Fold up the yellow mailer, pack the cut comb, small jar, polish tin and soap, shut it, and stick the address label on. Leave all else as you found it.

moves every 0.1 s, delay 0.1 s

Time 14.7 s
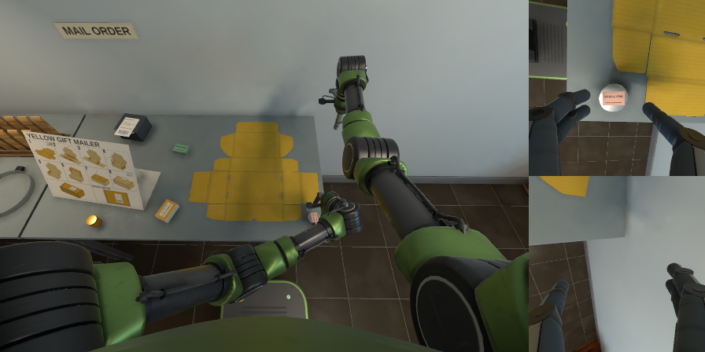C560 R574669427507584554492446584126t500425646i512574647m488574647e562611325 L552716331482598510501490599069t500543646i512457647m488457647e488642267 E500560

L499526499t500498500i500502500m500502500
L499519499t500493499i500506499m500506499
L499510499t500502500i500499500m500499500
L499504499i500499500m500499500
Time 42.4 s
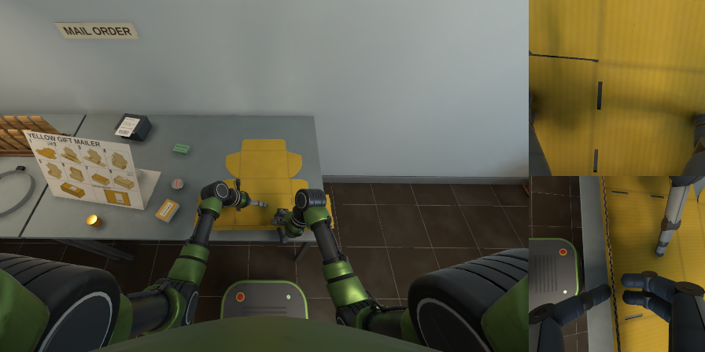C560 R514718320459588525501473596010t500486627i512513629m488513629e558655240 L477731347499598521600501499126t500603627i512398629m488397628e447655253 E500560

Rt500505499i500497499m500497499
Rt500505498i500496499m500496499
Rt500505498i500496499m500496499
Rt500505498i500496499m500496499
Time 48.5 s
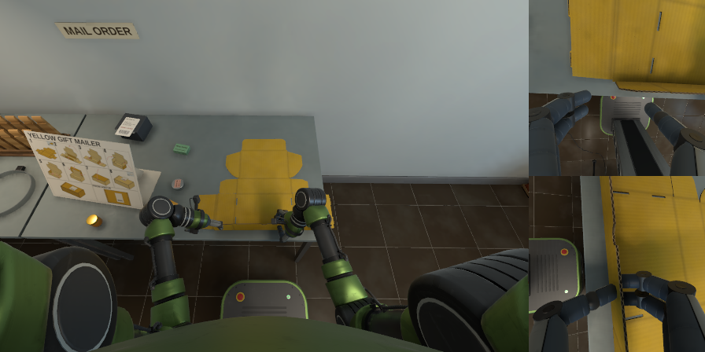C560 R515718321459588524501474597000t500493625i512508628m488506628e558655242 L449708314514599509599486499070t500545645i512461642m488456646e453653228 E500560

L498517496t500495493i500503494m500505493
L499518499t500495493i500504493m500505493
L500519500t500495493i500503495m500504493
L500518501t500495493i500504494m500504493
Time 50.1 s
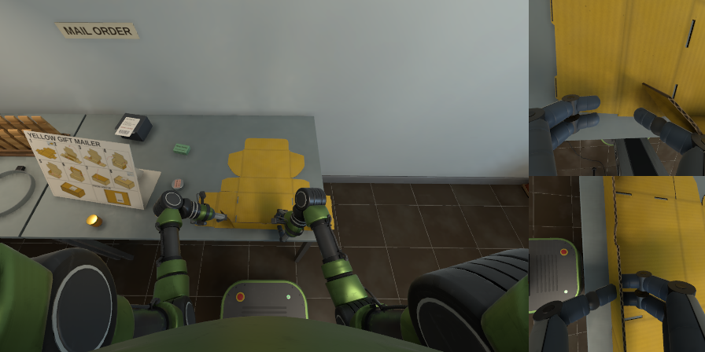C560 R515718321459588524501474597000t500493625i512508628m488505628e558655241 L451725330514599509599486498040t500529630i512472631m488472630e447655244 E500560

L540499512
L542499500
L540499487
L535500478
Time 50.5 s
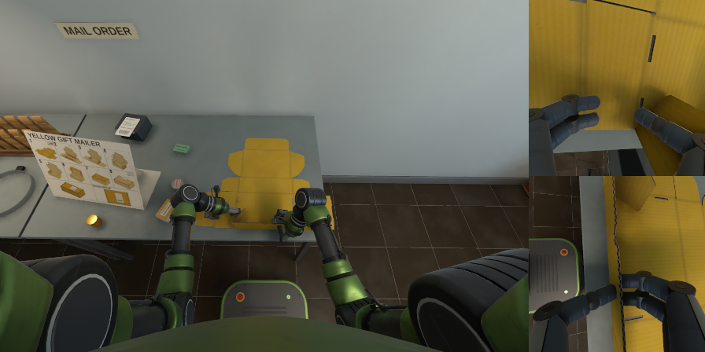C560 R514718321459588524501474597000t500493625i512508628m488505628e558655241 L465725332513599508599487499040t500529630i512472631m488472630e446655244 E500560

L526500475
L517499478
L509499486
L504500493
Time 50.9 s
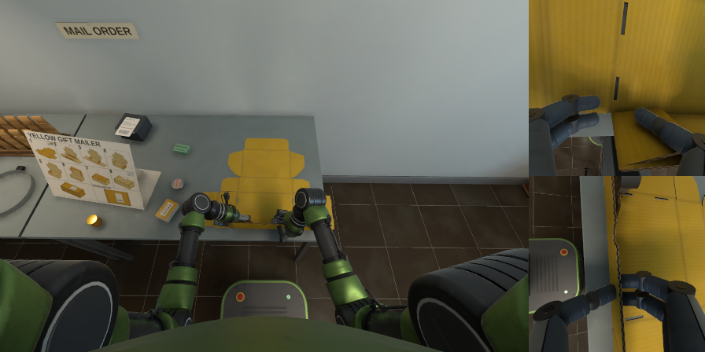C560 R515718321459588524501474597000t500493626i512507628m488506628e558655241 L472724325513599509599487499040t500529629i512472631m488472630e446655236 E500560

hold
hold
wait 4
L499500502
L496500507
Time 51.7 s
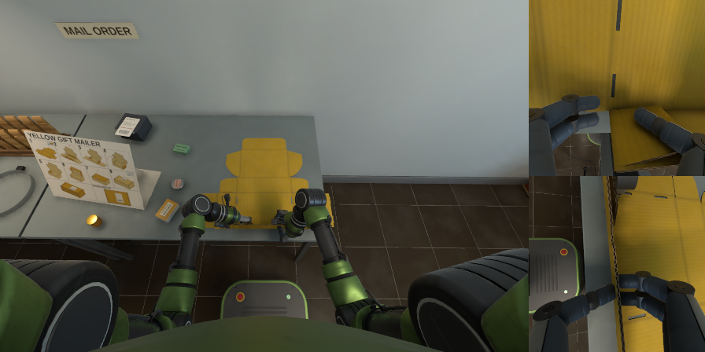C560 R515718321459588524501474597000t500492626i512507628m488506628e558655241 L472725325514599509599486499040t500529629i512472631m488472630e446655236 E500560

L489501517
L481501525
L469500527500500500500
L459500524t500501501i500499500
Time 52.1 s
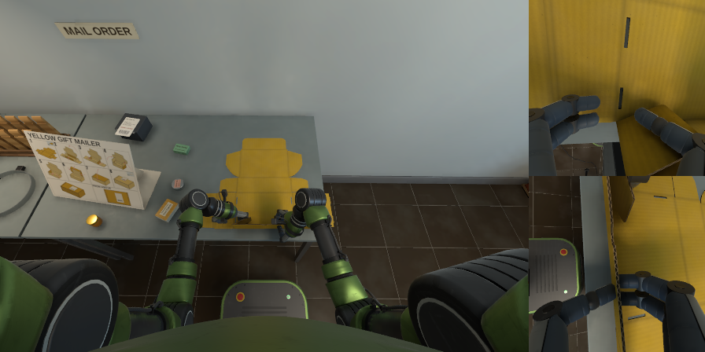C560 R514718321459588524501474597000t500493626i512507628m488506628e558655241 L467725332514599509599486499041t500530629i512472631m488472630e446655243 E500560

L457498523500500497500t500501500m500499500
R500504498 L462495526501500494500t500502500i500498500m500498500
R501504496 L475492538501501490500i500498500
R502501494501500500500 L487490550501501487500t500502500i500497500m500498500
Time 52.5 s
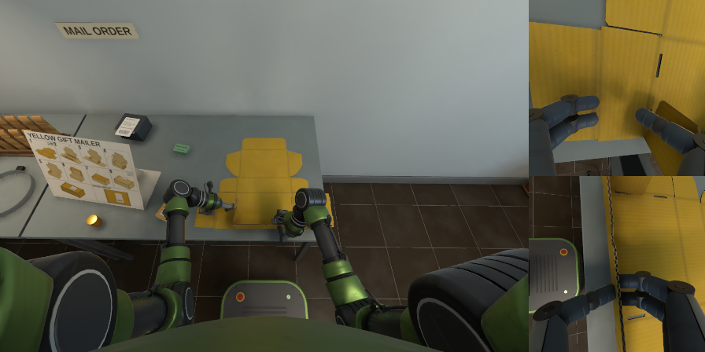C560 R515718321459588524501474597000t500493626i512507628m488506628e558655241 L454724342521597509598479498044t500531630i512471631m488470630e444655255 E500560

R502494493503501500500 L496489558501502485500i500498500
R502484494505502501500 L499490559501502485500i500498500m500498500
R501471495508503503500 L501498554502502486500t500501500
R501464494509505503500 L502507546503501488500
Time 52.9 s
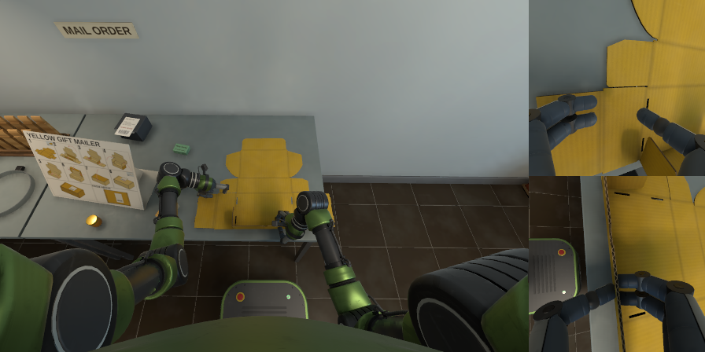C560 R515715319459587528503470595000t500492627i512506628m488506628e559655237 L453721359536593509593464496047t500532630i512469631m488469630e439651271 E500560

R501465495508505503500 L503513533504500491500
R500473497506504503500 L502514522503500493500
R500484498504502502500 L502510511
hold
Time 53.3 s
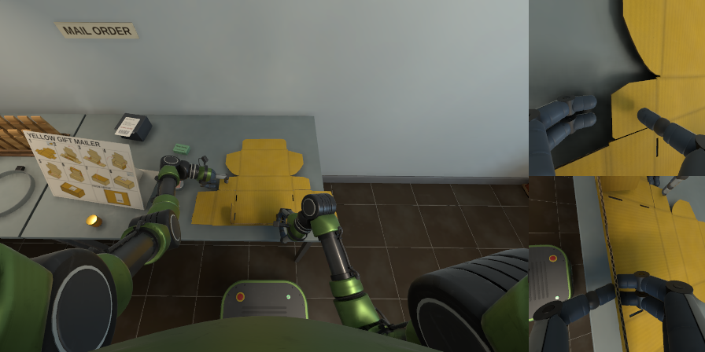C560 R515704318458582538509462592000t500492627i512506628m488506628e561654229 L454725371547588512588454494048t500533630i512468631m488468630e433642291 E500560

hold
hold
hold
hold
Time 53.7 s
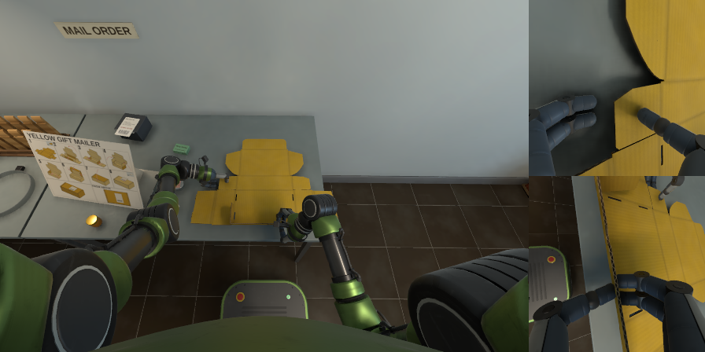C560 R515703318458582539509461592000t500492627i512506628m488506628e561653228 L454726372547587512588453494048t500533630i512468631m488468630e432640295 E500560

hold
L500499498
R501500499
hold
hold
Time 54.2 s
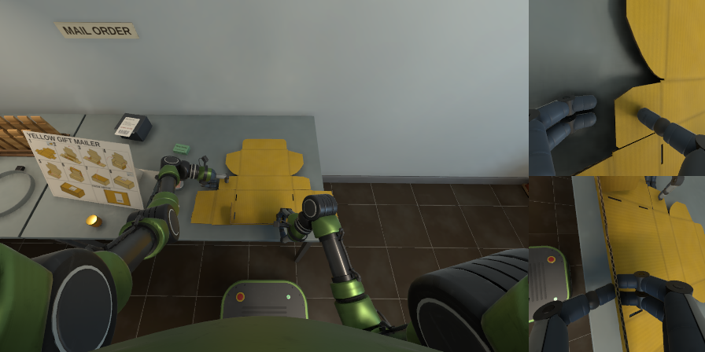C560 R515703318458582539509461592000t500492627i512506628m488506628e561653228 L454726371547587512588453494048t500533630i512468631m488468630e432641294 E500560

hold
L507499499
R500500499 L514499499
R500504499 L522499499
R500509498 L526498499
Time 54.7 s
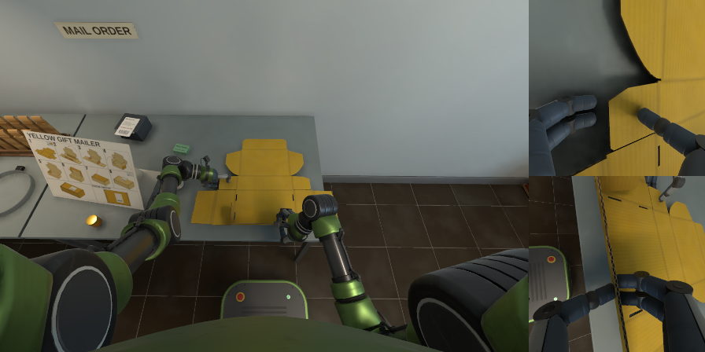C560 R515703318458582539509461592000t500492627i512506628m488506628e561653228 L457726371547587512588453494048t500533630i512468631m488468630e433641294 E500560

R501520498 L522499499
R501529497 L514499499
R501532498 L506499499
R500529498t500510494i500490492m500489492
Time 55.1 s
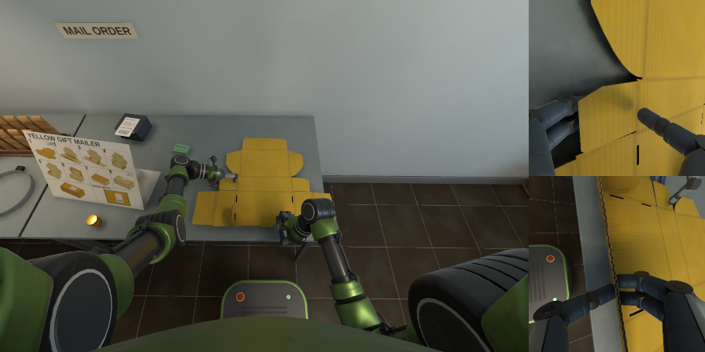C560 R515712317458582539509461592000t500492627i512506628m488506628e561653228 L463725371547587512588454494048t500533630i512468631m488468630e437643292 E500560

R500520499t500504498i500496498m500496498
R500512499t500499500i500501500m500501500
Rt500498500i500502500m500502500
R500500499t500500499i500500499m500500499
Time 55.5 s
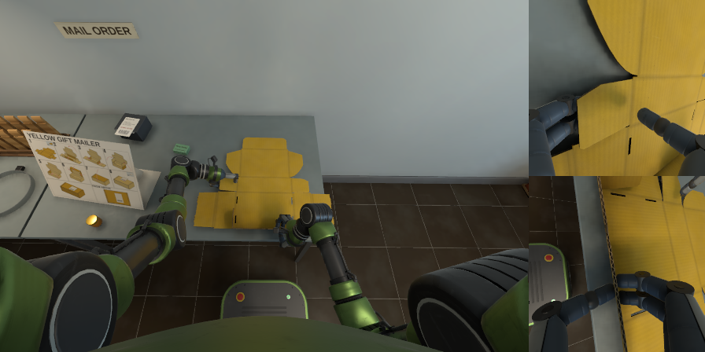C560 R515718317458582539509461592000t500491627i512507629m488508629e561653228 L464726371547587512588453494048t500533630i512468631m488468630e437643292 E500560

R500497499t500499500i500501500m500501500
R500492499t500493500i500507500m500507500
R500479499t500489502i500511501m500511501 Li500501499
R500467499500501500500m500509501
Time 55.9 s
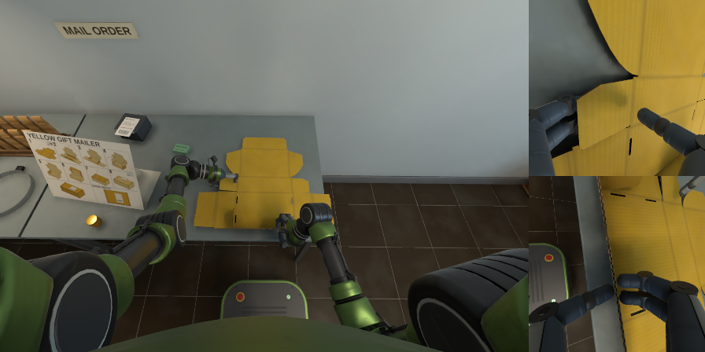C560 R515715317458582539509461592012t500484627i512513629m488513629e561653228 L464725371547587512588453494048t500533630i512468631m488468630e437643291 E500560

R499463505498506497500t500496502i500505502
R498468513496513494500t500500501m500501501
R495480526493523489500
R494492535490530486500
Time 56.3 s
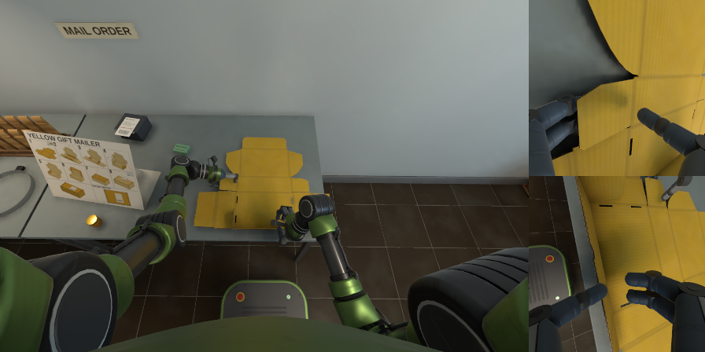C560 R515704321469586541519464591021t500481629i512518631m488518630e561654232 L464725371547587512588453494048t500533630i512468630m488468630e437643292 E500560

R493503540488535486500
R495512538488537489500
R497527533488538496500
R499540527488539503500 Li500501500
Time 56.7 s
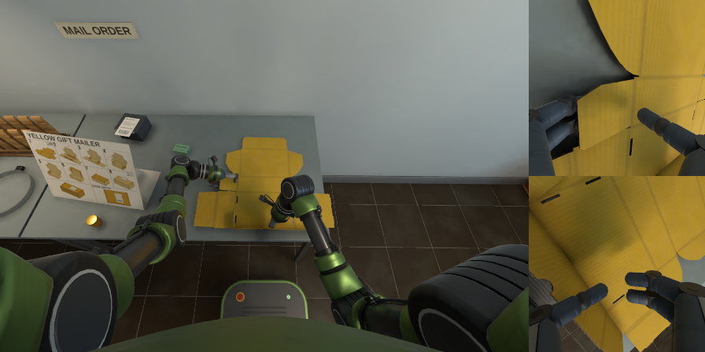C560 R513708335498594534553472580020t500481629i512518631m488518630e555655249 L464726371547587512588453494048t500533630i512468630m488468630e437643291 E500560

R500549523489538508500 L501496498t500499500m500501500
R501550519490534510500 L503492499500500501500t500497500i500500501m500503500
R501543514493525508500 L508484499499500504500t500496499i500503500
R502534508496516505500 L514477500498499507500t500492496i500507498m500506498
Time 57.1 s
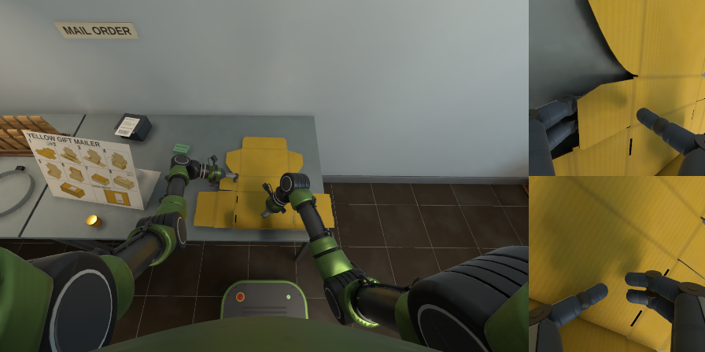C560 R513723341501597523581486557020t500481629i512518631m488518630e553655256 L464724371546588512589454494046t500531630i512468631m488470630e437643290 E500560

R501522503 L523474500497499512500t500486493i500512495m500510496
R501513500 L531476499496498515500t500487493i500512495m500510496
R502508499t500498502 L538484500496498517500t500495498i500505498m500504499
L541492501496498516500t500508506i500496504m500496504
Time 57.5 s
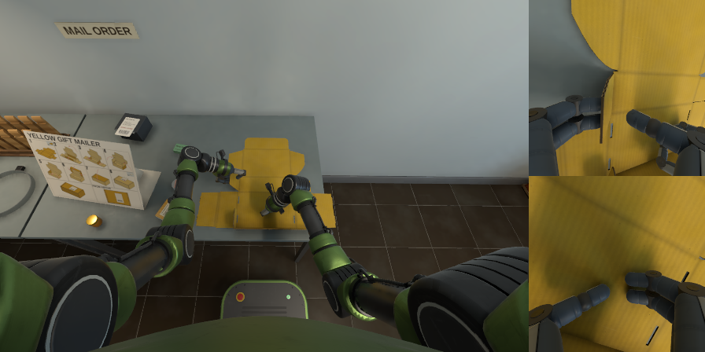C560 R513730344500598520587490549018t500483627i512518631m488518630e553654260 L472716372533594509594467497022t500518623i512478627m488479627e443647285 E500560

Rt500496504 L542503501496499513500i500494505m500494505
Rt500496505 L540511501497499509500i500494504m500494504
Rt500495505m500500501 L535520500i500499501
Rt500495506 L530525500500500502500i500500499
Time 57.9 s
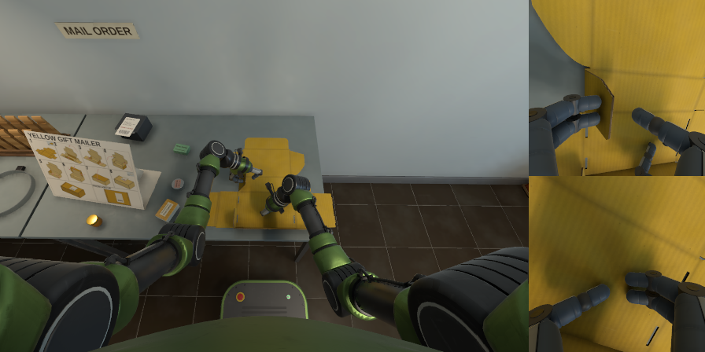C560 R513730344500598520587490549018t500483627i512518631m488518630e552654261 L487719372518598505598482500037t500527629i512473632m488472632e451646286 E500560

Rt500494506 L522524500i500501499
L516521500
Rt500493507 L509512500m500501500
Lm500502499
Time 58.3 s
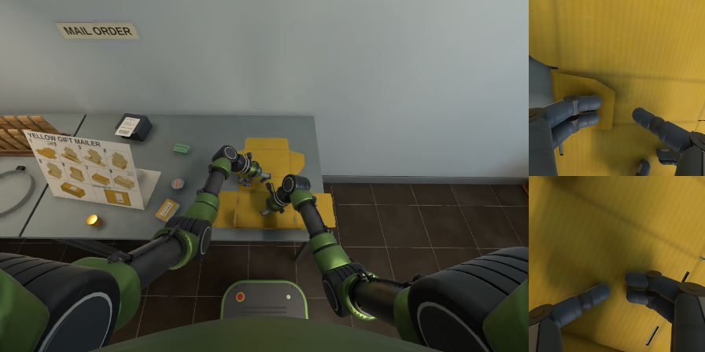C560 R513730344500598520587490549018t500483627i512518631m488518631e552654261 L493726372517598505599483499037t500527630i512474631m488471632e453645289 E500560

Rt500492507
Lm500502499
Rt500491507
hold
Rt500490507 L500500500m500501500
L500501501
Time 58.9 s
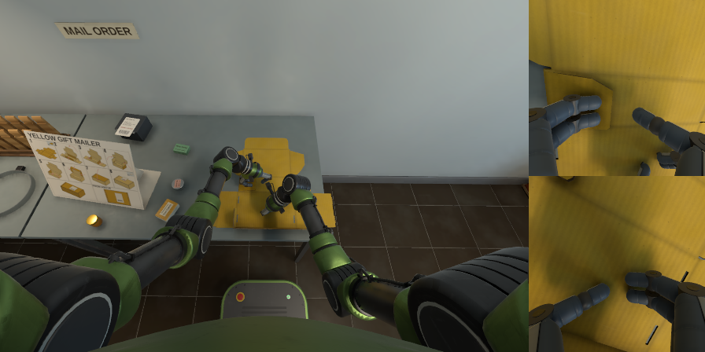C560 R513729344499598520587491549018t500483629i512518631m488518631e552654261 L494727372517598505598483499036t500527630i512474631m488474631e453644290 E500560

Rt500490507 Lm500501500
Rt500489507 Lm500501500
L500500501
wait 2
Rt500488508
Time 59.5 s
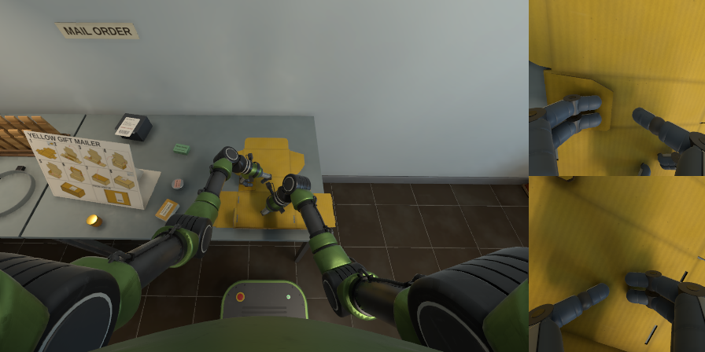C560 R513729344499598520587491549019t500482629i512518631m488518631e552654261 L493727373517598505598483499036t500527630i512474631m488475630e453644291 E500560

hold
Lm500499501
Rt500488507
hold
L499499500
Rt500487507 L498497500
L494490500t500499500i500501500m500501500
L487479500
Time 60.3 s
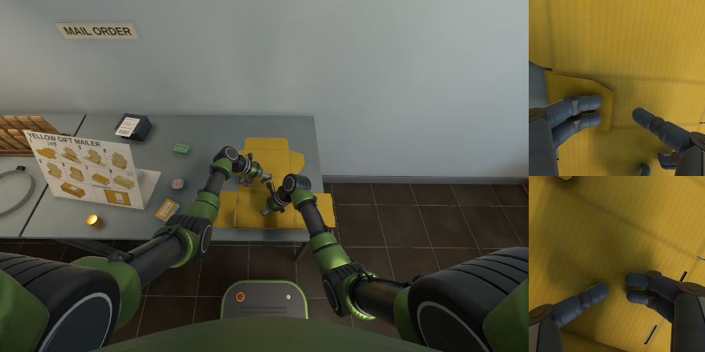C560 R513729344499598520587491549019t500482629i512518631m488518631e552654261 L493726373517598505598483499036t500527630i512474631m488474631e453644290 E500560

L481467500t500498499
Rt500487507 L476458499t500496498i500503499m500503499
L474454495500500501500t500493497i500505498m500505498
L474456487501500502500t500493497i500506498m500506498
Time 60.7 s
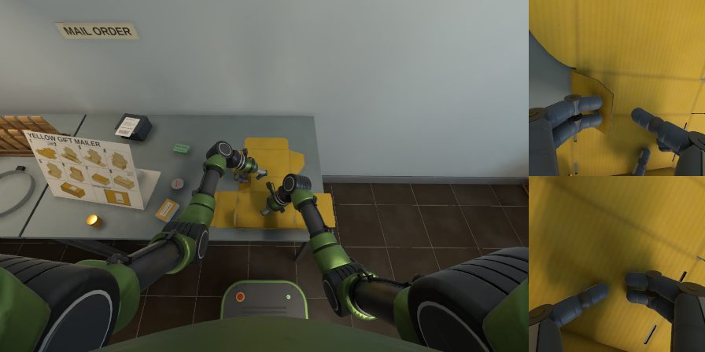C560 R513729344499598520587491549020t500481629i512518631m488518631e552654261 L486714373518598506598482499031t500524628i512476630m488476630e450647285 E500560

L475461475503500503500t500496499m500504499
L476468460505500504500t500504503i500499502m500498502
L481476451508505505500t500505503i500497502
Rt500486507 L489485448510513505500
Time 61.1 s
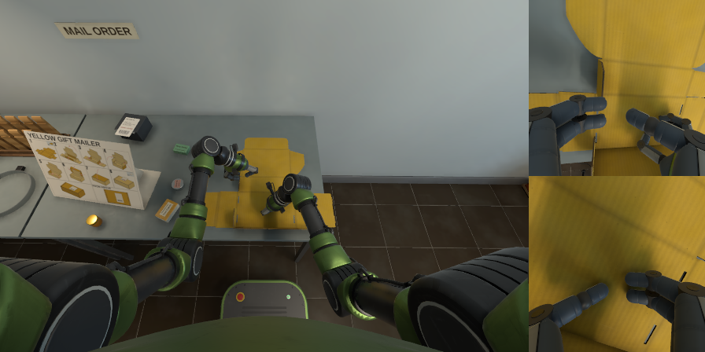C560 R513729344499598520586491549020t500481629i512518631m488518631e552654261 L479702365515599509599485499023t500520627i512480629m488480629e448651275 E500560

L498494452511523504500i500499500m500499500
L506501457512532502500
L510505460512538502500
L513507461512541501500
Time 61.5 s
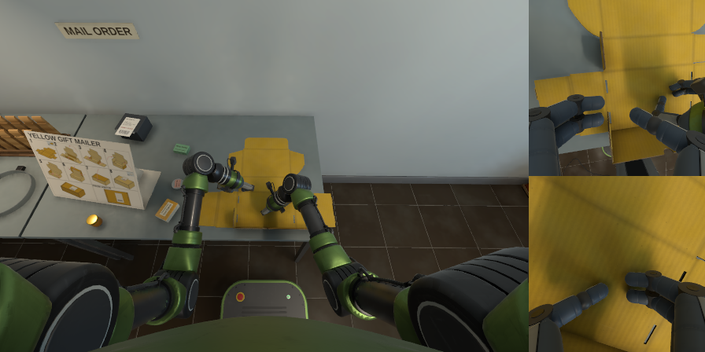C560 R513729344499598520587491549020t500481629i512518631m488518631e552654261 L476698349513597519596492475029t500524629i512477631m488478631e447655257 E500560

L513507462513541502500
L513508462514540501500
L513507462517538501500
L513507461519537501500
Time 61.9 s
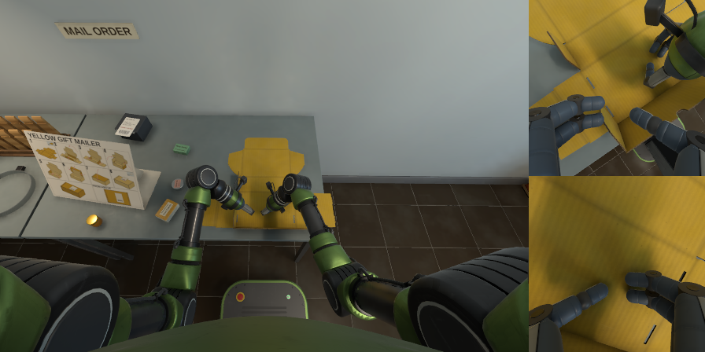C560 R513729344499598520587491549020t500481629i512518631m488518631e552654261 L481701335523594527573502432029t500524629i512478631m488478630e446655247 E500560

L513507461520536502500t500499500
Rt500486507 L513507462520537503500
L511507466518535503500
L509506472515530503500
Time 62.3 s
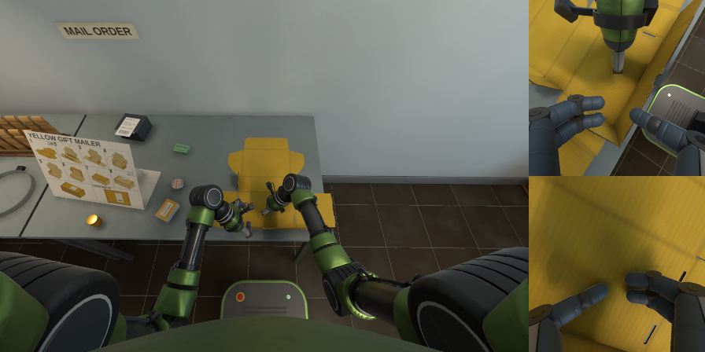C560 R513729344499598520587491549020t500481629i512518631m488518631e552654261 L487703320536586536531525408028t500523629i512478631m488478630e442654231 E500560

L506504481510521502500
hold
hold
hold
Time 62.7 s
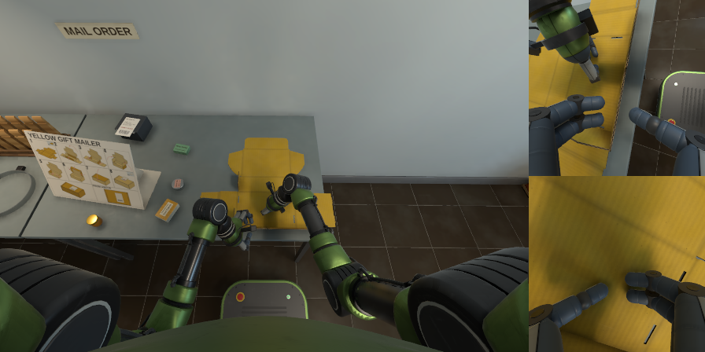C560 R513729344499598520587491549020t500481629i512518631m488518631e552654261 L489704314543583537509536407028t500523629i512478631m488478630e441653227 E500560

hold
hold
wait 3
L500506503499501501500t500499500i500501500m500501500
L501512505497502502500t500495498i500504499m500504499
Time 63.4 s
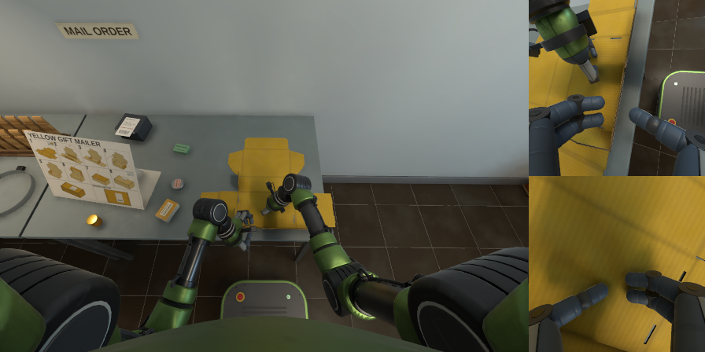C560 R513729344499598520587491549020t500481629i512518631m488518631e552654261 L489705314543583536508536407028t500523629i512478631m488478630e441653228 E500560

L502521508495504502500t500499500i500501500m500501500
Rt500485507 L502527509493505502500t500493497i500506498m500506498
L502529510493505502500t500498501i500503500m500503500
L502527509494504503500t500497499i500503499m500502499
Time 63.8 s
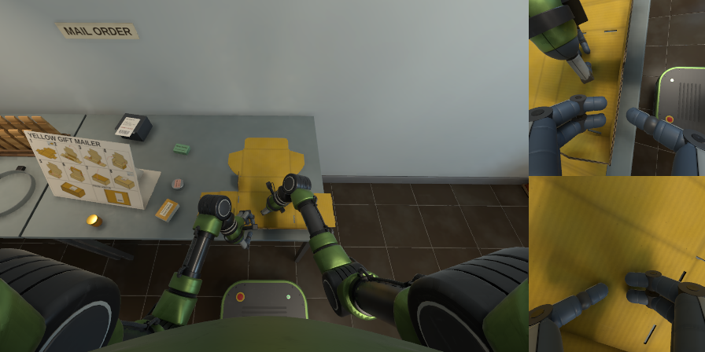C560 R513729344499598520587491549020t500481629i512518631m488518631e552654261 L489713317542586528502530405018t500517627i512482629m488482629e443655235 E500560

L502520507496503502500t500492496i500507497m500507497
L501512504t500497501i500504501m500504501
Lt500498503
Rt500486507 L499502500t500499503i500502502m500502502
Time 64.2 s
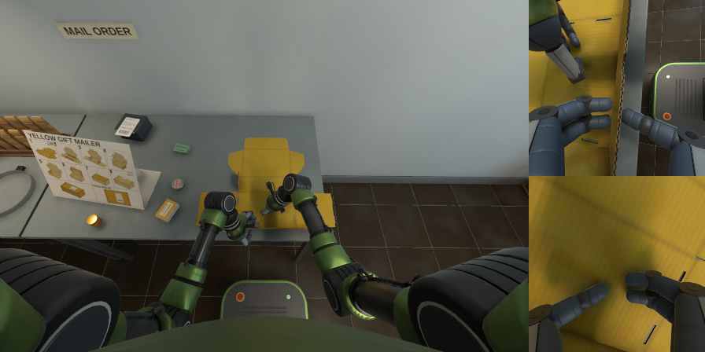C560 R513729344499598520587491549020t500481629i512518631m488518631e552654261 L490719318541588524499527404010t500514628i512486630m488486630e444655240 E500560

Lt500498499i500502499m500502499
Lt500492495i500507497m500507497
Lt500498500i500501500m500501500
Lt500496498i500503499m500503499
